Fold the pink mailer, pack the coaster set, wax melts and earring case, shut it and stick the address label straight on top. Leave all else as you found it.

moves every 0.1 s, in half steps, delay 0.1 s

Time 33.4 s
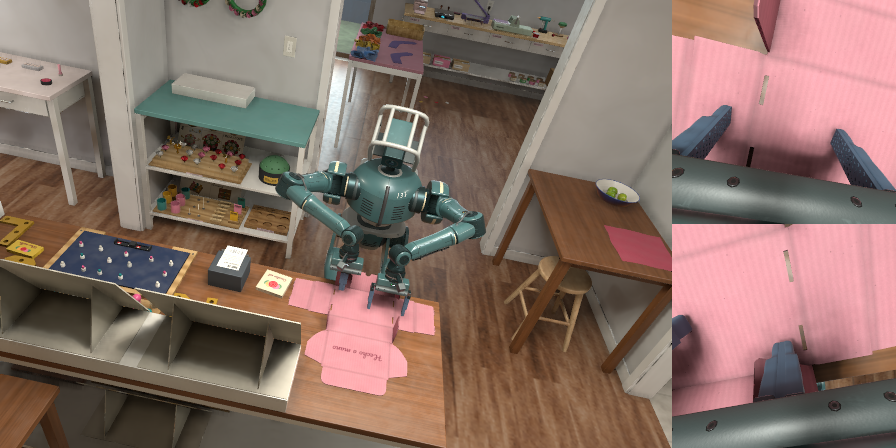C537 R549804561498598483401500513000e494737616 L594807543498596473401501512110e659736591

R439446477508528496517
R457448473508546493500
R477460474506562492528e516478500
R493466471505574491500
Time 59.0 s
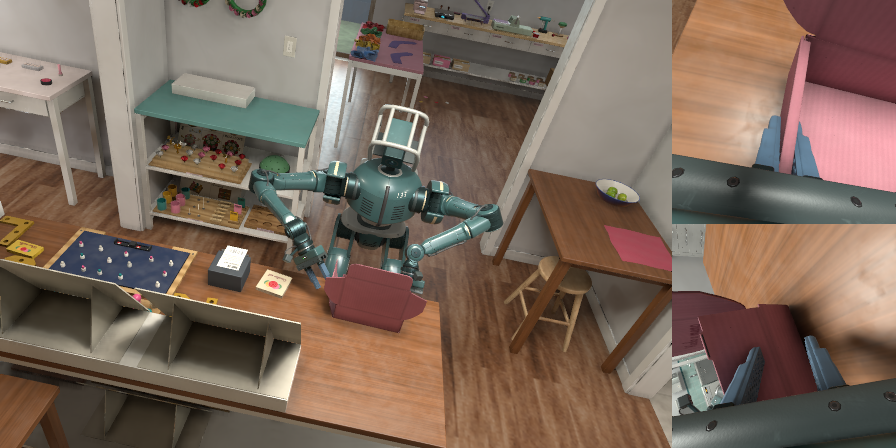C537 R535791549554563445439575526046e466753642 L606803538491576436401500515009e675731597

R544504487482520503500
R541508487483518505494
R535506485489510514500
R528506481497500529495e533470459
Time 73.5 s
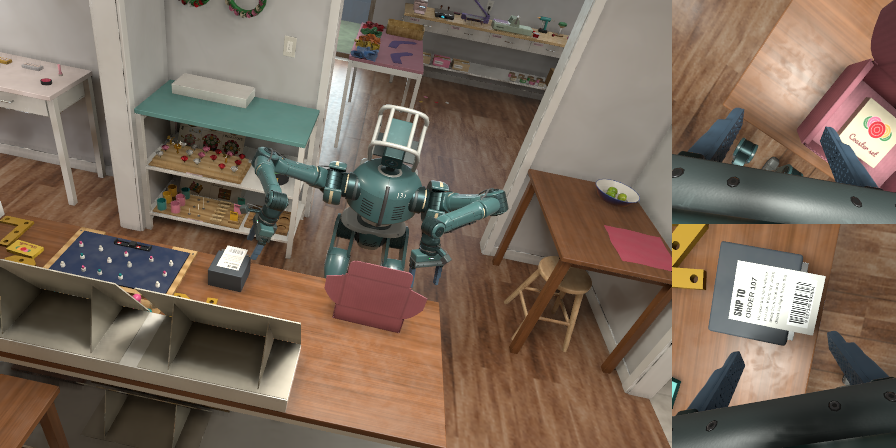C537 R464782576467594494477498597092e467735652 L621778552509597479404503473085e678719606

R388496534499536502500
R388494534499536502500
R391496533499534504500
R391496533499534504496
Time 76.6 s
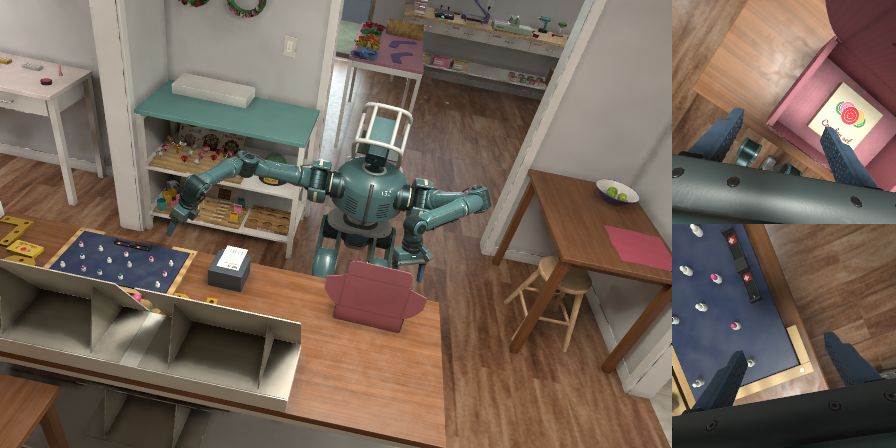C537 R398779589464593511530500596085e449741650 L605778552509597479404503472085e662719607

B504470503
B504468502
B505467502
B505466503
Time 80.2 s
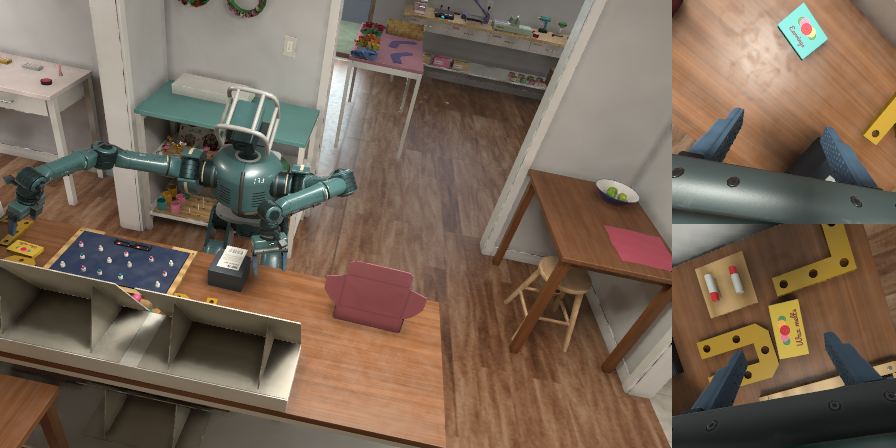C537 R279780567464593508522500597085e325741632 L488778546511597480407503465085e541719605

B501494501
hold
hold
hold
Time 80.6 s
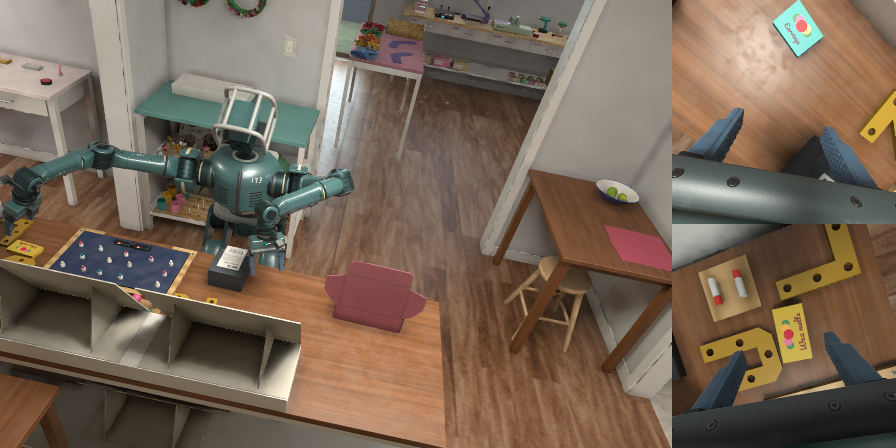C537 R277780567464593508522500598085e322741632 L487778546511597480407503464085e538719605

hold
hold
L507514459497468497500
L514528419494436495500
L515536402492422494500
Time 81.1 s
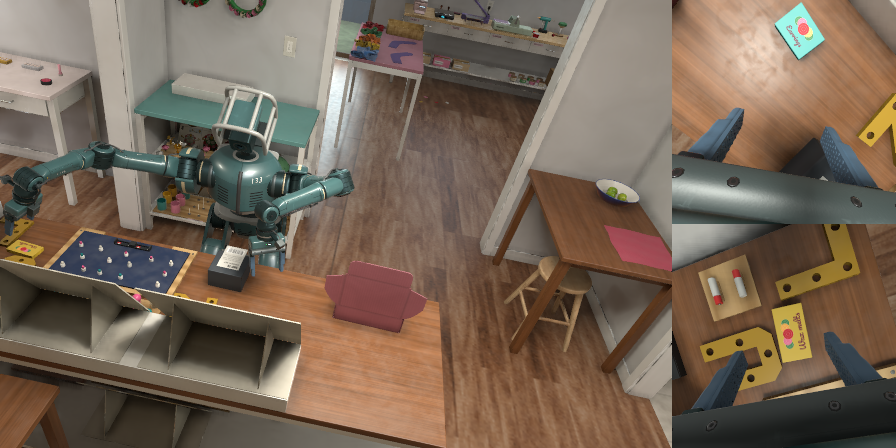C537 R277779567464593508522500598085e323741632 L487779543513597480410503456085e536719603

L516534403489422494500
L516530413489428494500e424552447
L514528422491434495500
L510524439493450497500
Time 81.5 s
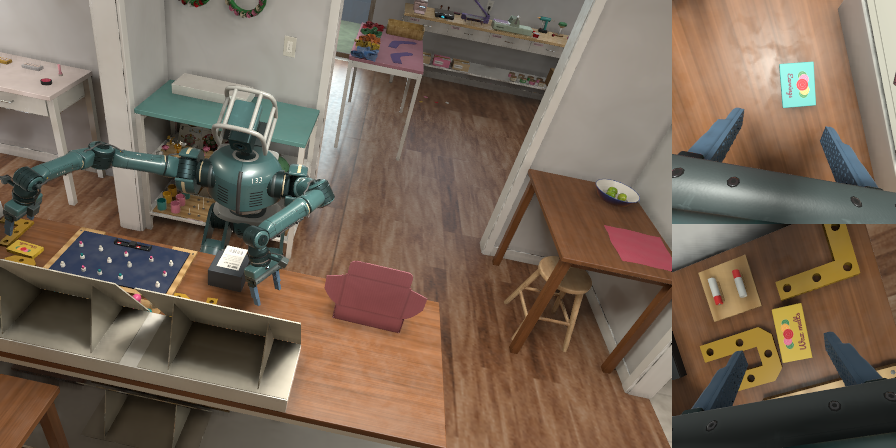C537 R277779567464593508522500598085e323741632 L491786523528595486447502415085e519727591

L505512468495474496500
hold
hold
hold
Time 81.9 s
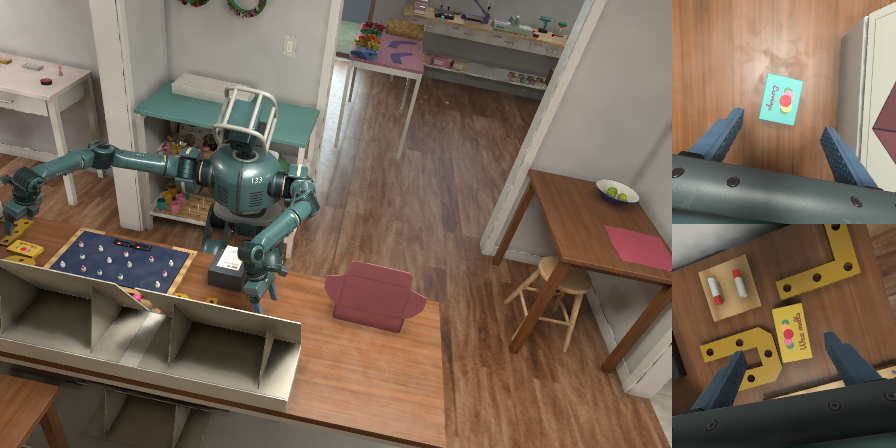C537 R277780567464593508522500598085e322741632 L492789515533594490468501405085e510734587

hold
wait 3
R481544508500500500497 L520540498499500502494e528522494
R460588514500502500500 L539580496e547538492
R452606518e482552513 L541590494
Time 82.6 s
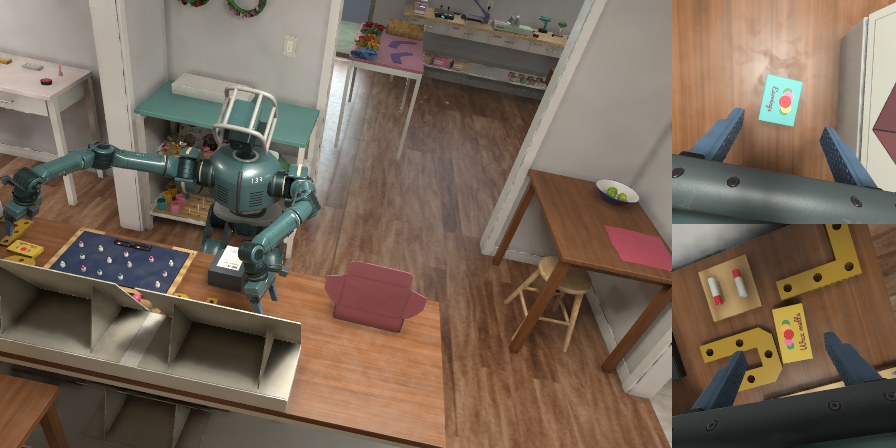C537 R276783567464593508522500598085e322743632 L494791515532594489468500405080e512736586

R456598516500502500497e487544507 L528568494500500500460
R463584514 L512538497500500500460
R474566507500500500460 L504514498500500500460
R486538504500500500460 L500502500500500500460
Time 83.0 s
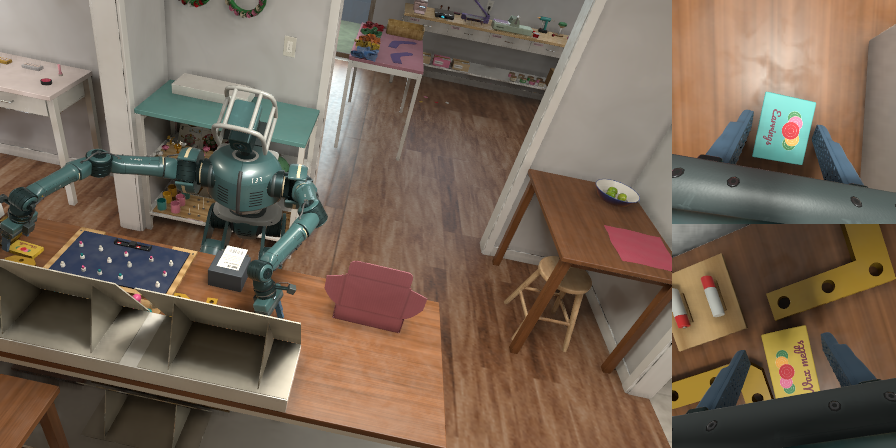C537 R267803571464593509524500597079e319751633 L500806514532594489468500405061e518742585

R496512502499500502460 L500500500500500500490
R501500498499500502460 L500500500500500500490
R501498498500500500490 L500500500500500500490
R500500500500500500490 L500500500500500500490
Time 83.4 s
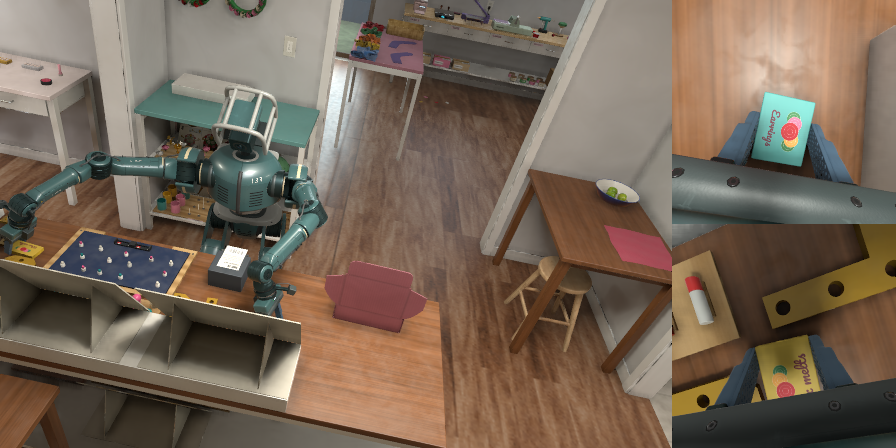C537 R265808572463593509524500597054e319753634 L500806514532594489468500405053e518742585

R500500500500500500490
hold
hold
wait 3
R500454500 L500452500
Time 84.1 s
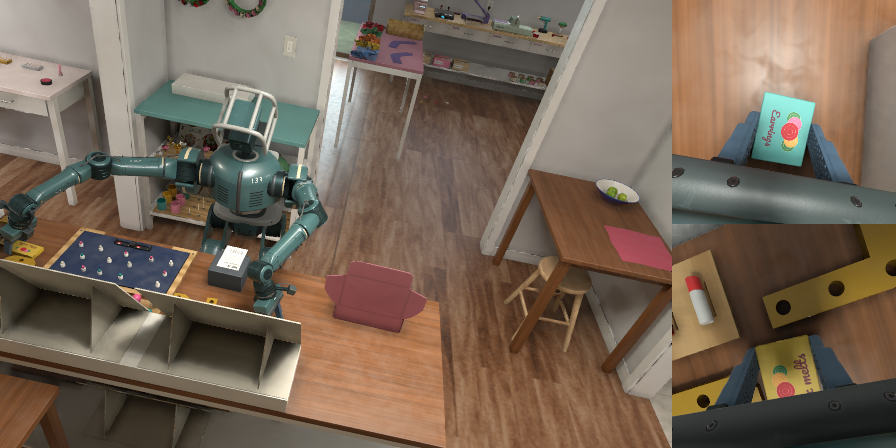C537 R265808572464593509524500597054e319753633 L500806514532594489468500405053e518742585

R502408501 L502406501500502500500
R507386501500498500500 L501382508500508500500
R518396499500494500500 L499394517501516498500
R549424493500484500500 L497422536500536500500
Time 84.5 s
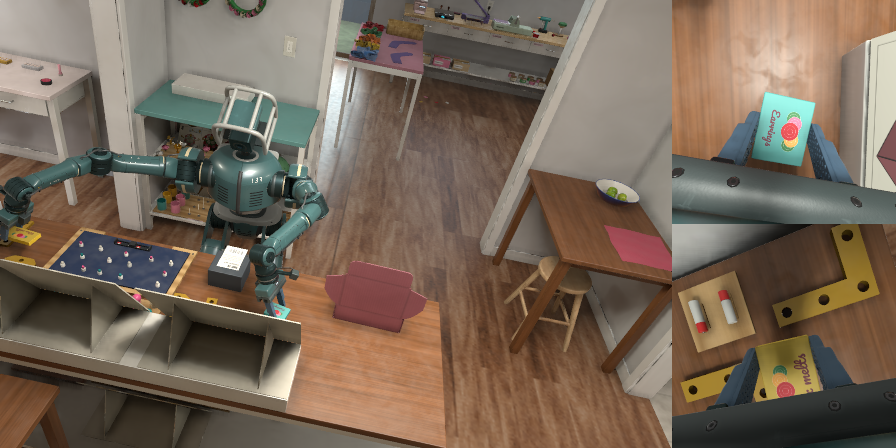C537 R266790571463593508522500597054e320749633 L500788515532594488464500407053e518735587

R582456491500474500500 L496454556500554500500
R601480489502468501500 L497478567500564500500
R607494485502468501500e491502534 L496490569500566500500
R609500485501468498500 L493494569500566500500e577486551
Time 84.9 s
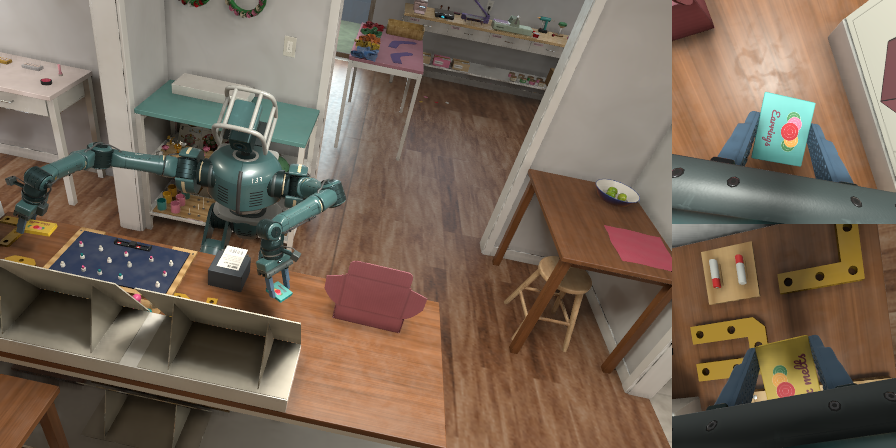C537 R284782569462592501503500600054e318747639 L499779527525594476431500428053e531726596

R611500486501466498500 L495492570500564500500e571492549
R611502486501466498500 L495492570501564498500e568502547
R612504485500466500500 L493494569501566498500e566512545
R612502485500466497500 L493496569500564500500e562518544
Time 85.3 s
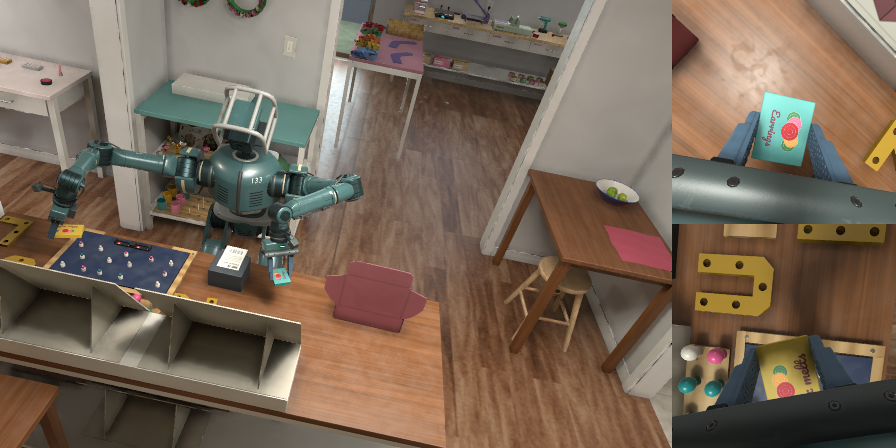C537 R307782566463592492479499598054e317746643 L498777542511594467405500469053e547724607

R612500485500466497500 L494494565500560500500e556520542
R612502485501466498500 L497496542503538500500
R612504485500466500500 L499498514
R611504484501464498500
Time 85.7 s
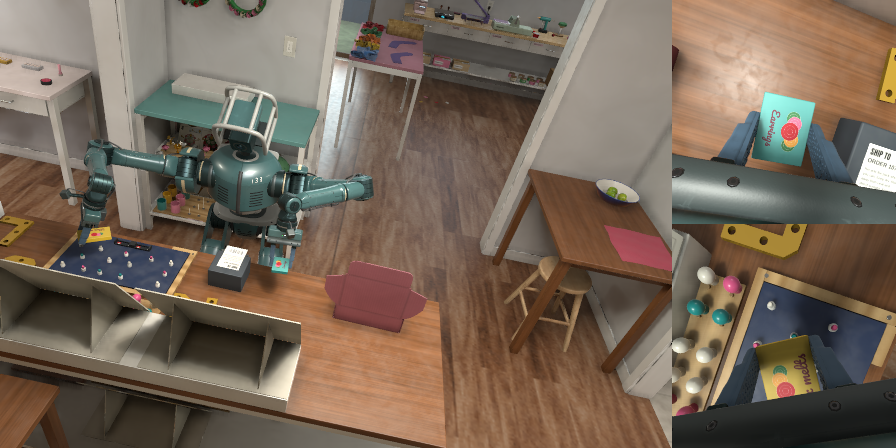C537 R331782563466593483455500589054e319744640 L497776553499594466400500504053e558728615

R612502485501464498500 L500502500500500500500
R612500485500466500500e526470462
R612500485500466500500e530468460
R612500485500466497500e535470456
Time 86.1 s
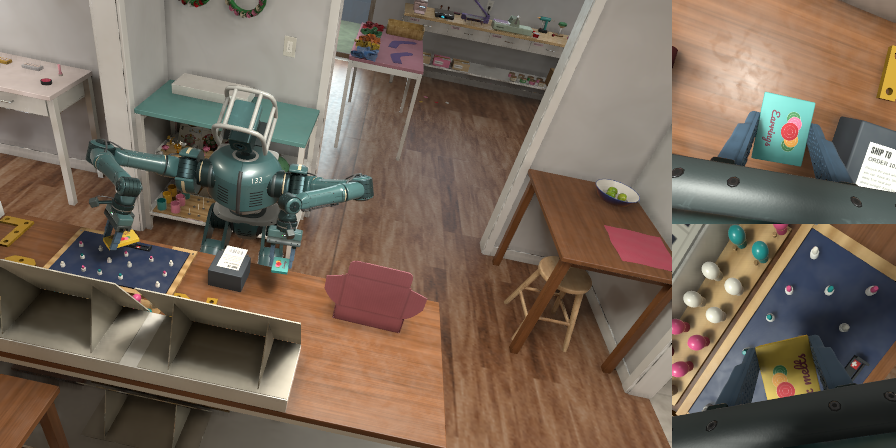C537 R355782559471592475434499575054e323739632 L497776552499594466400500504053e558728615

R612500485500466497500
R612500488500466500500 L500498500
R612500488500466500500
R614500486501466498500
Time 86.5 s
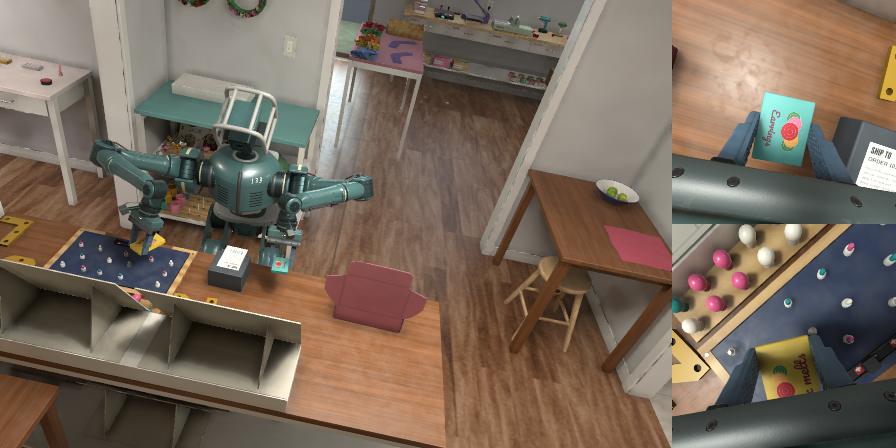C537 R379782556478593469417499556054e332733622 L497776552499594466400500504053e558728615

R611500486501466498500e556476453
R612500488500466500500
R612500488498466499500
R612502488500466497500
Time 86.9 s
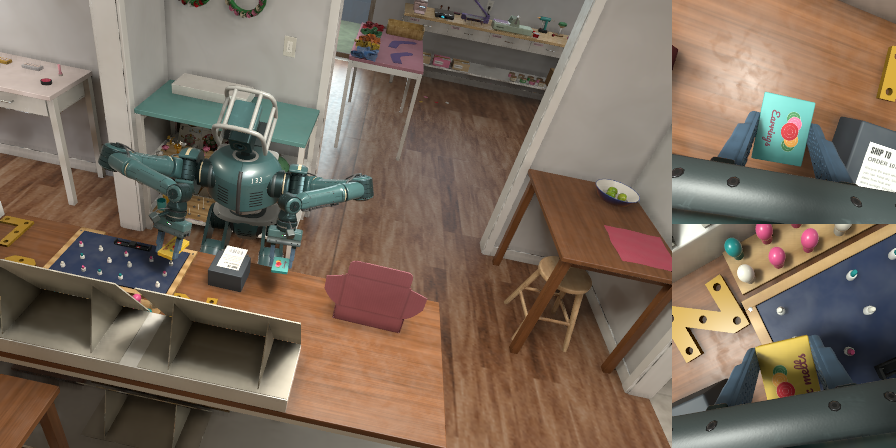C537 R403782553487593465406499533054e344728611 L497776553499594466400500504053e558728615

R612500488501466498500
R614498489500464500500e574492459
R606500490500468500500e570494467
R566500494498480499500
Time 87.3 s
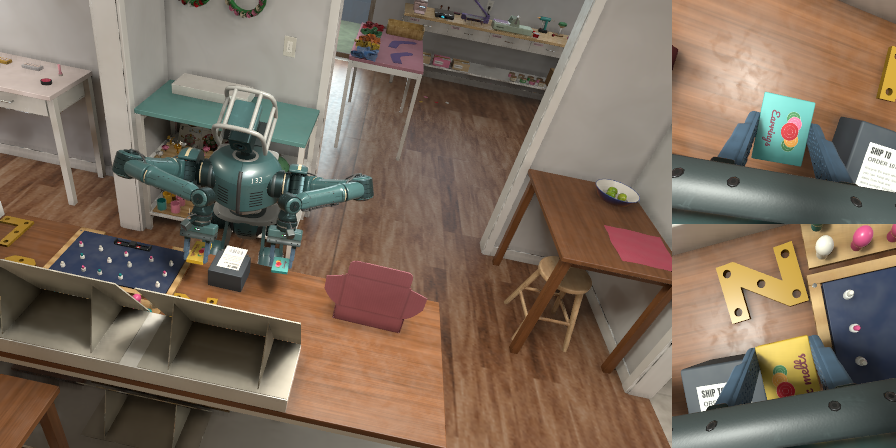C537 R427782551496593463400499508054e359727602 L497776552499594466400500504053e558728615

R522500498
hold
hold
hold
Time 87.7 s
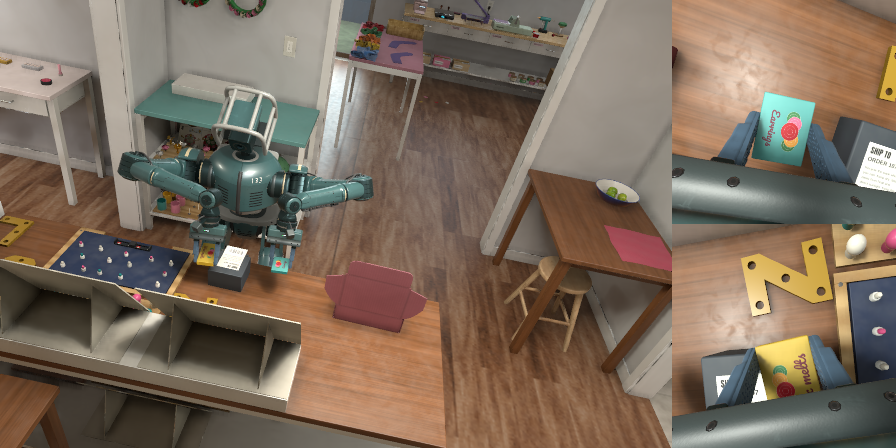C537 R433782550499593462400500503054e364727599 L497776552499594466400500504053e558728615

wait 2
B500502500
B499505499
B499508499
B499510499
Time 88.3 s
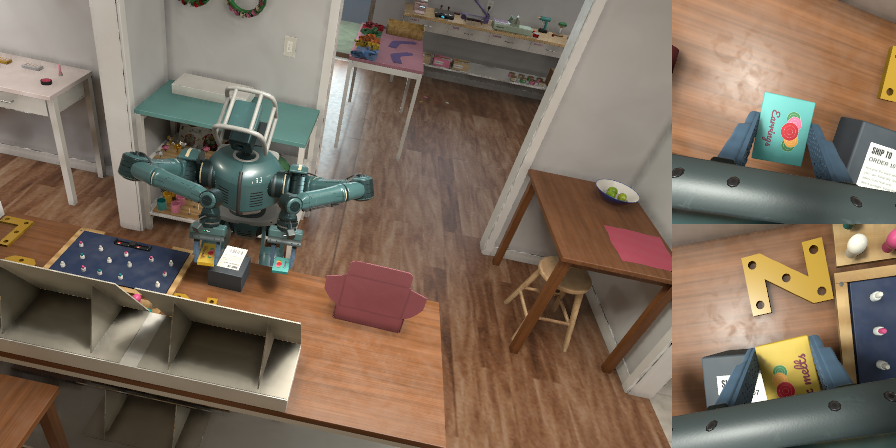C537 R433782550499593462400500503054e365727599 L498776552499594466400500504053e559728615

B499512499
B498514498
B498516498
B498518498
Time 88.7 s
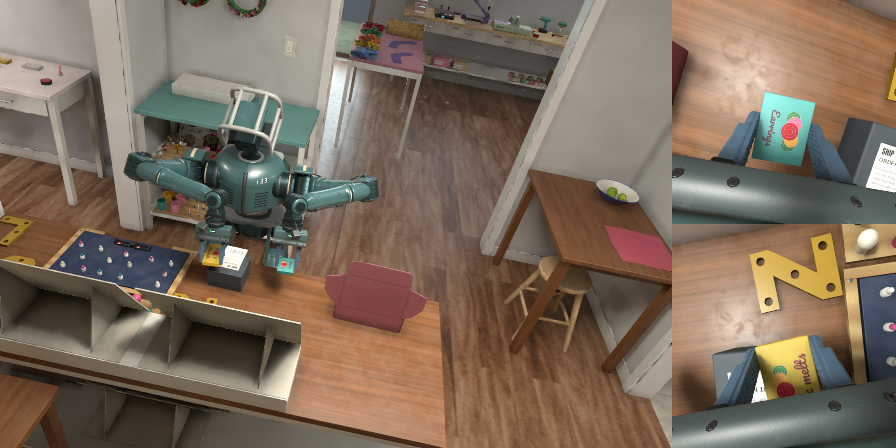C537 R438782551499593462400500503054e370727600 L502776553499594466400500504053e564728615

B498521498
B497523498
B497525497
B497526497
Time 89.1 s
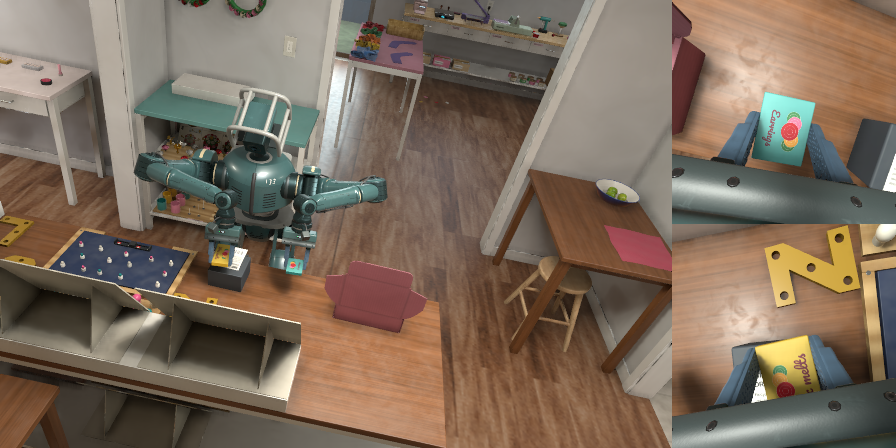C537 R446782551499593462400500504054e378727601 L510776553498594466400500505053e572728615

B497528497
B497530497
B497532496
B496533496
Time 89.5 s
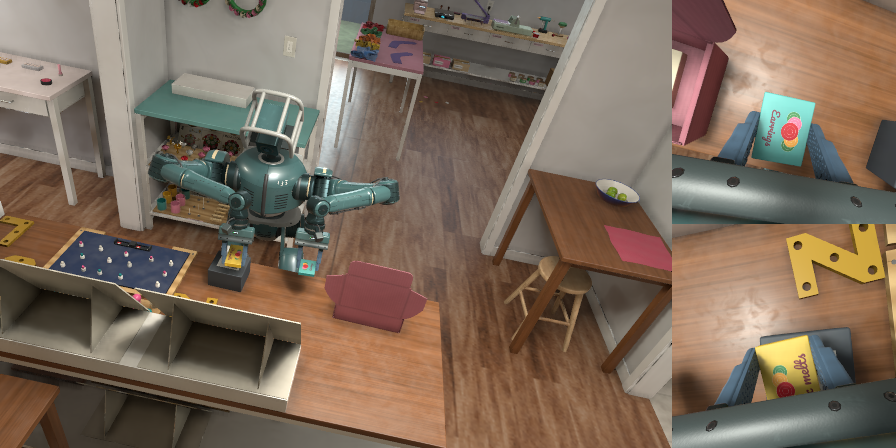C537 R457782552498593462400500505054e389727603 L521776553498594466400500506053e584728615

B496535496
B496536496
B496537496
B496538496
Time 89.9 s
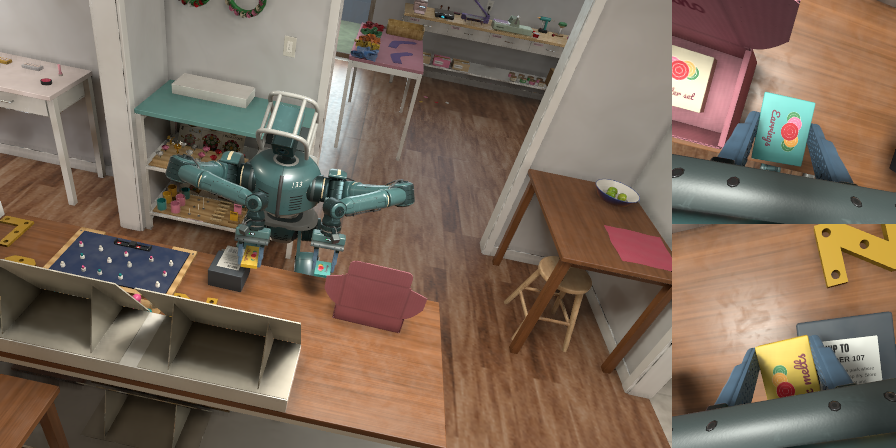C537 R470782553498593462400500506054e403727605 L535776554498594466400500507053e598728614

B496539495
B495539495
B495540495
B495541496
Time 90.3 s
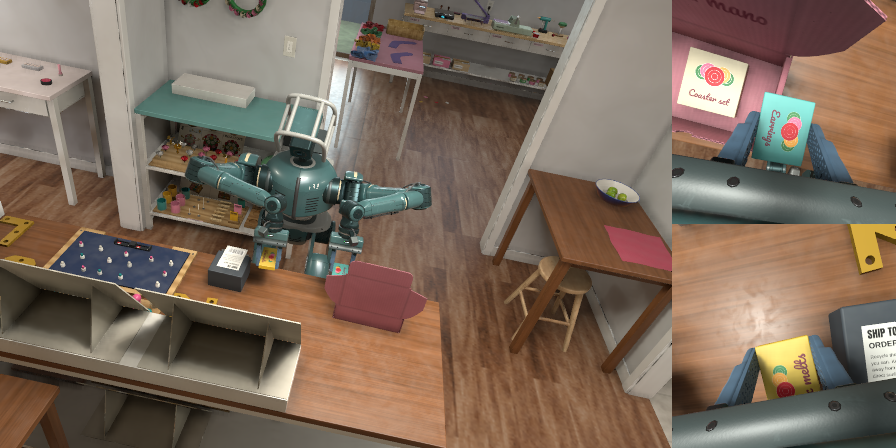C537 R485782554497593462400500508054e419727607 L550776554497594466400500508053e614728613

B496541496
B496541496
B496541495
B495541495
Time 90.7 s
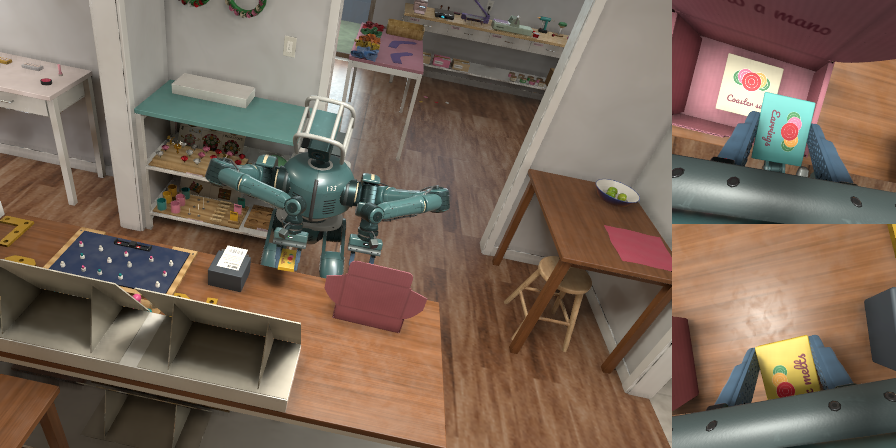C537 R501782555497593462400500509054e436727608 L566776554497594466400500510053e631728613

B495540495
B495540495
B496539496
B496539496
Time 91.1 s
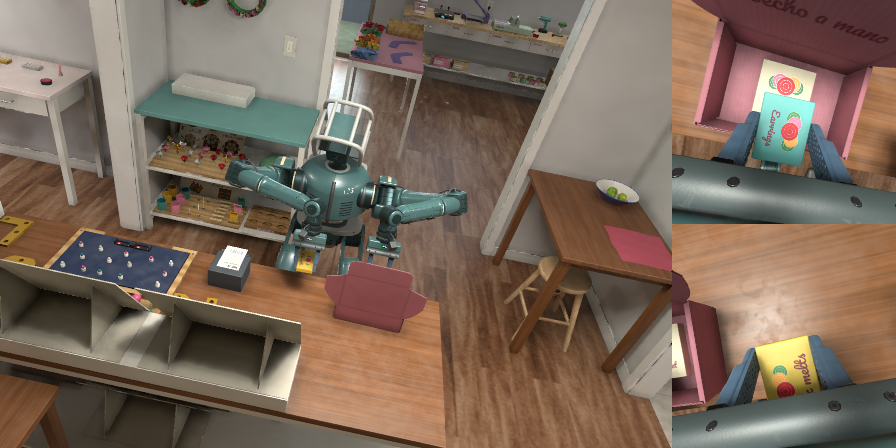C537 R517782556496593462401500510054e452727610 L581776554496594466401500511053e647728611

B496538496
B496537495
B496536496
B496535496
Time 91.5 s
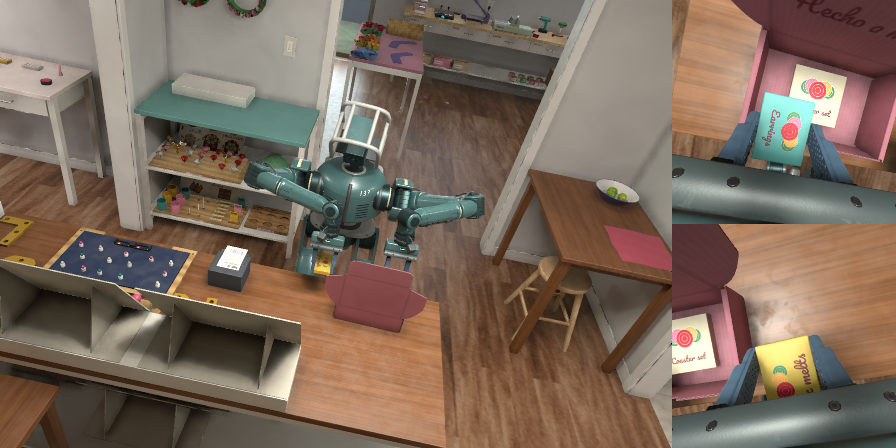C537 R532782556496593463401500512054e468727611 L596776553496594466401500512053e663728610

B496533496
B496531496
B497530497
B497529497
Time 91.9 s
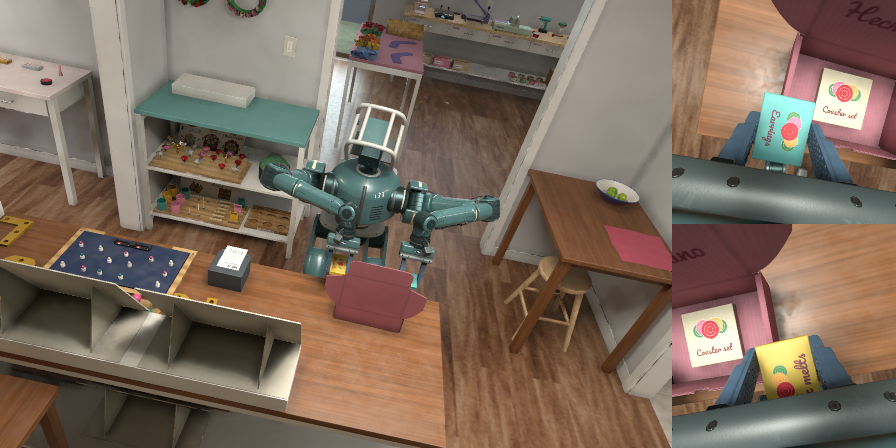C537 R545782556495593463401500513054e482727612 L609776553495594466401500514053e676728609

B497527497
B497524497
B497522498
B498521498
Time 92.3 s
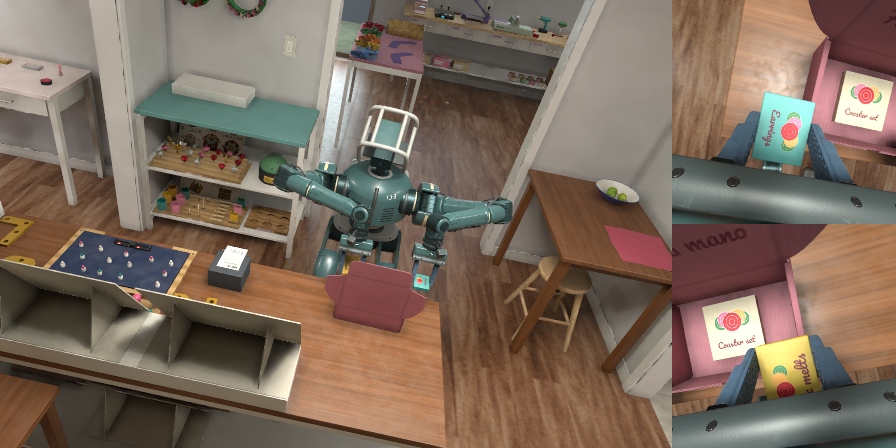C537 R556782556495593463401500514054e493727613 L620776552495594466401500515053e688728607

B498519498
B498516498
B498514498
B499512498
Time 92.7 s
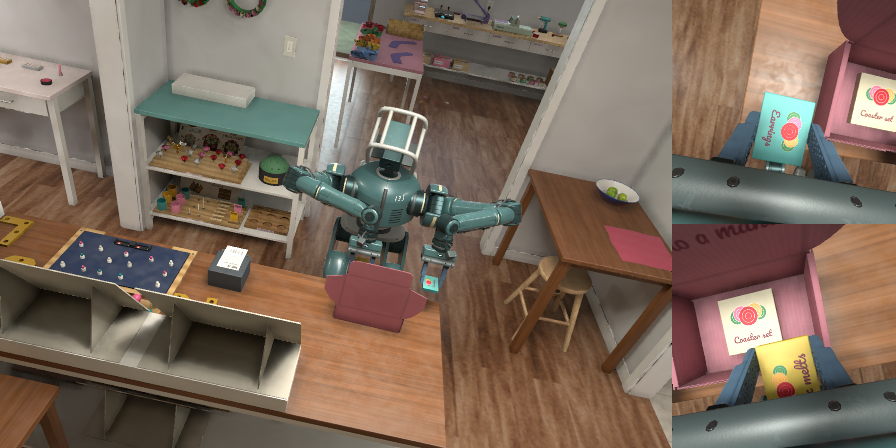C537 R563782556495593463401500514054e501727613 L628776551495594466401500515053e695728607

B499509499
B499506500
B499504500
hold
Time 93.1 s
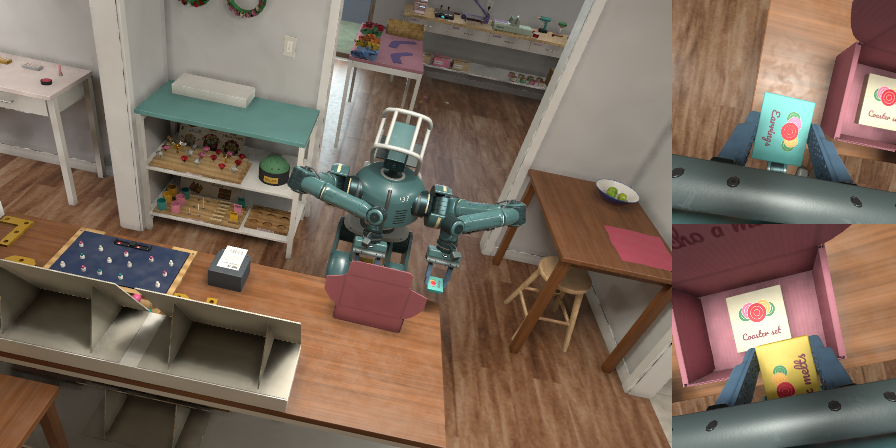C537 R567782556495593463401500515054e505727613 L631776551495594466401500515053e699728606

hold
hold
R513508459
R527518419500502500500
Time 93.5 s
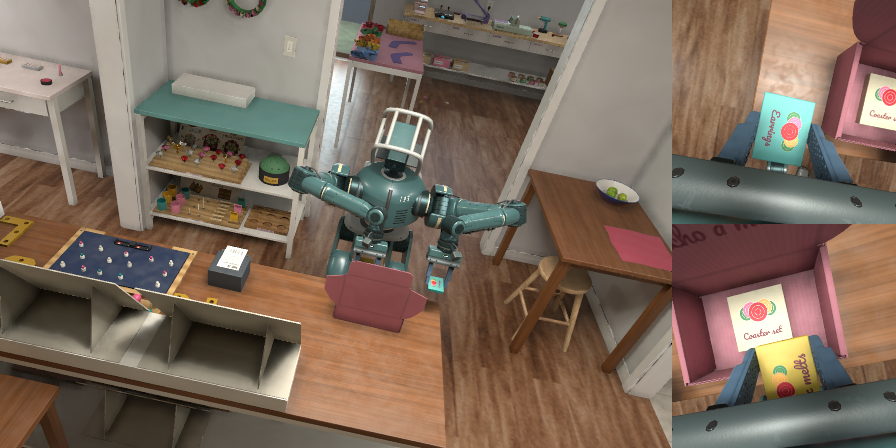C537 R567782556495593463401500515054e505727613 L631776551495594466401500515053e700728606

R532530403
R529538410500502500500
R517562434
R508582461
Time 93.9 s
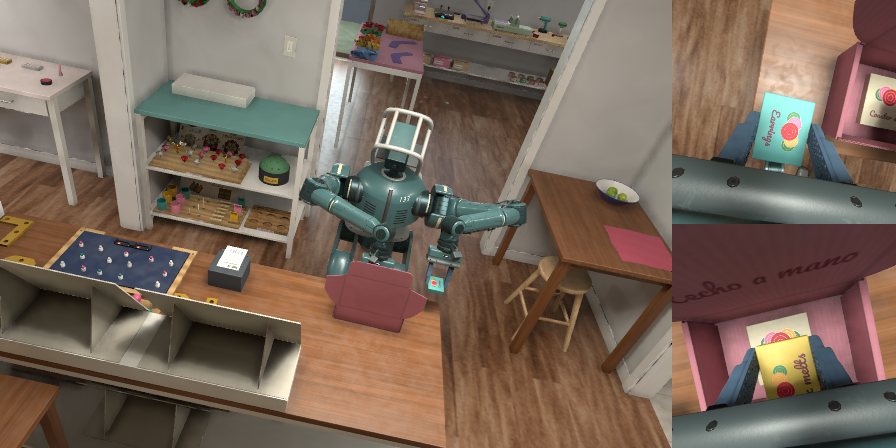C537 R573788538494593464401500516054e517733604 L632776551495594466401500515053e700728606

R501576480498500499500
R499554492498500499515
R500526497
hold
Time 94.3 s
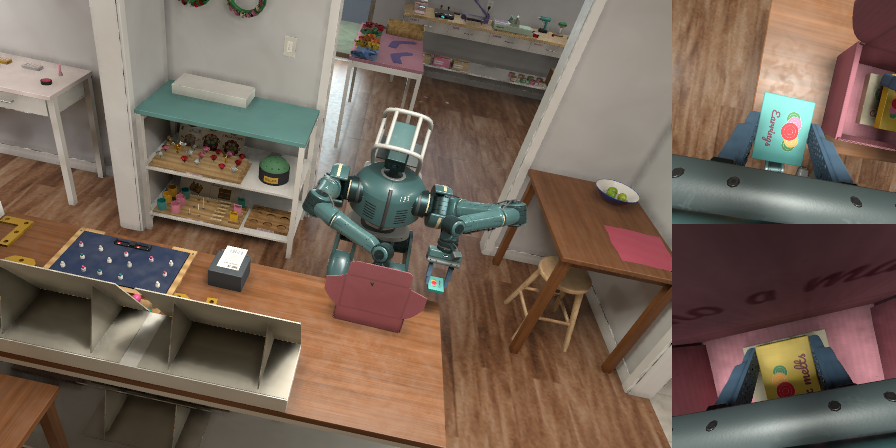C537 R574802533494593463401500516056e520741601 L632776551495594466401500515053e700728606

hold
R500492503 L493500499
R501454508 L460504499
R496416515 L423508497
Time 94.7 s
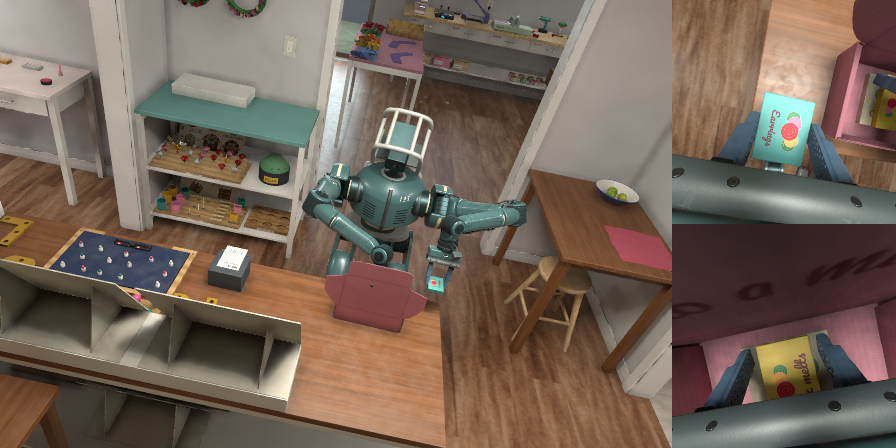C537 R574803533494593463401500516069e520742601 L631776551495594466401500515053e699728606

R472414526e470450527 L403510496500502500500
R443436536 L400510497
R418458542 L400510497e415484465
R404474546 L401510495e413486471
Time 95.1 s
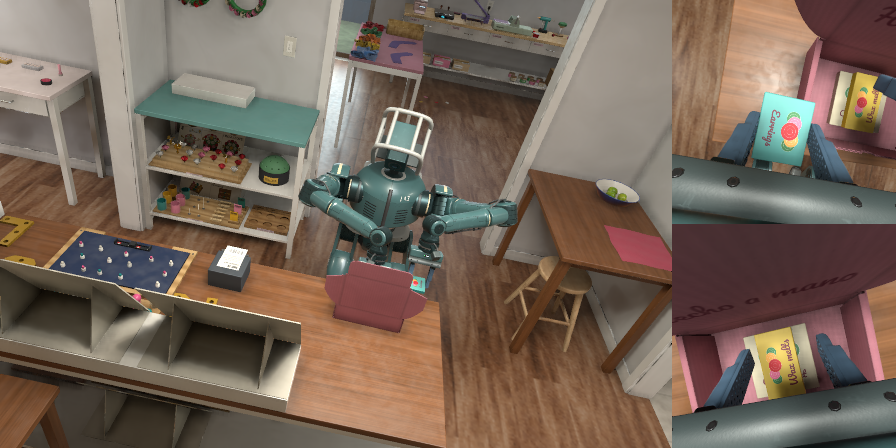C537 R568787538494593463401500516069e514733606 L613778550495594467401501516053e685724598

R397482548 L401510495e412492476
R399484550 L401508495499502502500e411498477
R400484548502500501500 L403510496e410502481
R398484547 L410510497
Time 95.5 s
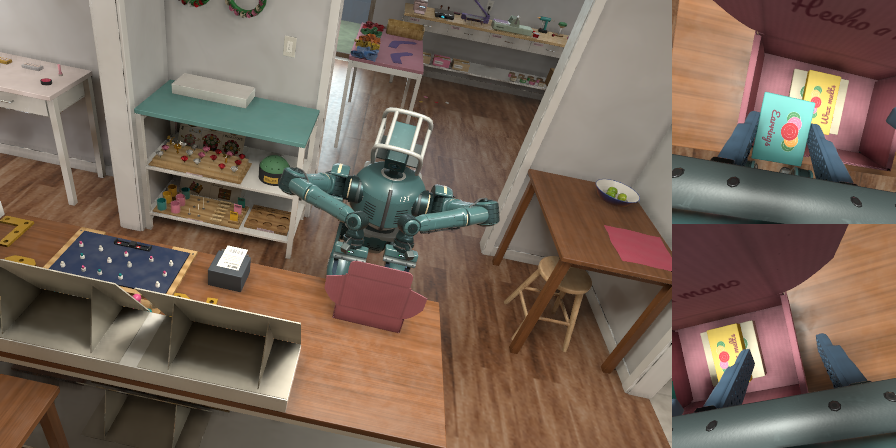C537 R547782548495593463401501516069e494731618 L592780549495594466401500516053e665722592

R398484547 L443506498
R405484545
R442488531e465506546 L500498500
R481496511
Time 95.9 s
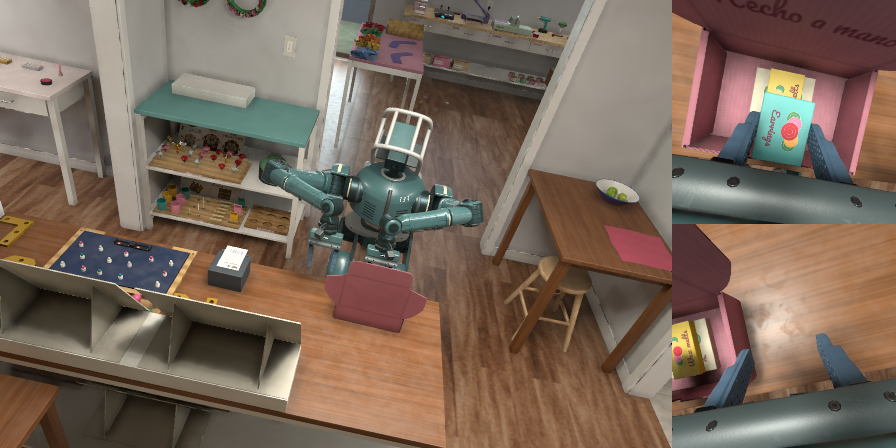C537 R526779558495593463401501516069e478735633 L579782548495594466401500516053e653723590

hold
hold
R509504495511528486500 L497540475
R519506492521554471504 L495578455
